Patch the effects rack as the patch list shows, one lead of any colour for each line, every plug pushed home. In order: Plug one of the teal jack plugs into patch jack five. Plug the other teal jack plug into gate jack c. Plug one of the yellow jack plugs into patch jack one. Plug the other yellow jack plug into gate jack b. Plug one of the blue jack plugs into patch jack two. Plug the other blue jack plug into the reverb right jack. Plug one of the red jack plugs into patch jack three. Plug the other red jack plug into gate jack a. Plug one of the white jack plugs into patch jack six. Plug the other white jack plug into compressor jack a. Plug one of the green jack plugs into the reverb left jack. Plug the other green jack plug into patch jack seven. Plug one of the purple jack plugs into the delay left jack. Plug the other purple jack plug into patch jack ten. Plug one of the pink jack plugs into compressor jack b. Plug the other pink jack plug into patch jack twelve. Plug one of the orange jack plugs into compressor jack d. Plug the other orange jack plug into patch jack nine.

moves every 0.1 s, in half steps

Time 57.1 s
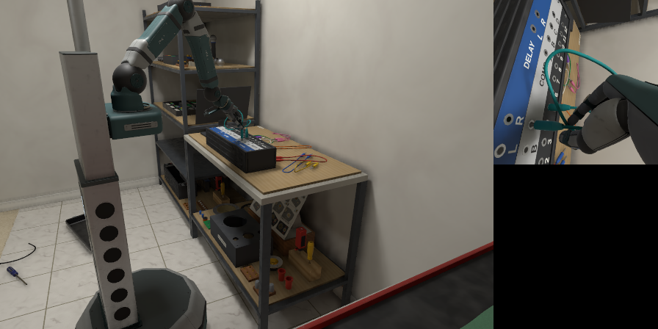C521 R497592632557582495516495598004t516533625i516561626m506543575e442467582

Rt499505500i500494500
Rt499505500i500494500
Rt500506500i501493500
Rt500508499i501491498
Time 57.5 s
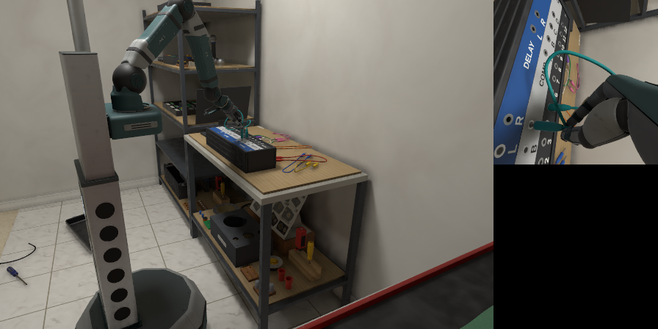C521 R497592632557582495516495598000t515538625i516557627m506543575e442467582

Rt500508499i501490497
Rt501511496i502487496m500500499
R500502500t503528487i506470486m500500497
Rt506543475i510456473
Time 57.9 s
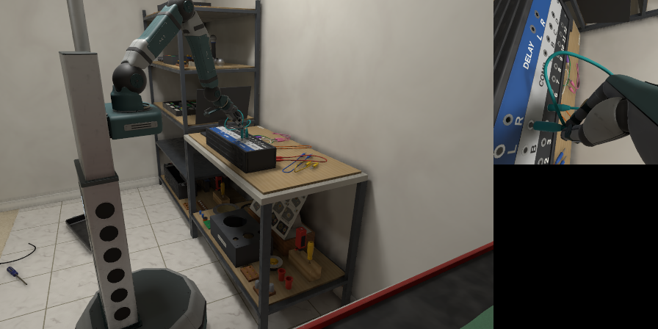C521 R497592632557582495516494598000t515539625i516554626m506543573e442467582

Rt507548470i511453467m500500497
Rm500500497
R501508498m500500497
R503514497m500500497
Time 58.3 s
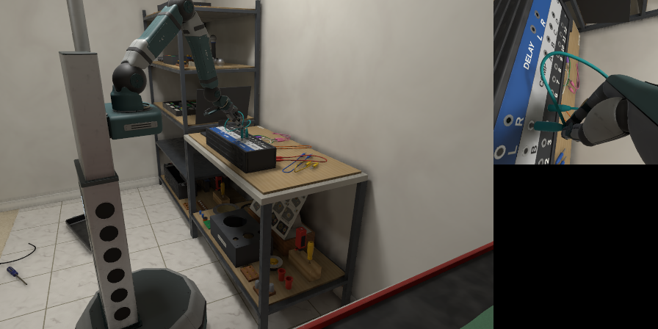C521 R497592632558582495516494598000t515540625i516555627m506543570e442467583

R503518497m500500497
R503524497m500500497
R506528496m500500497
R506532496m500500497
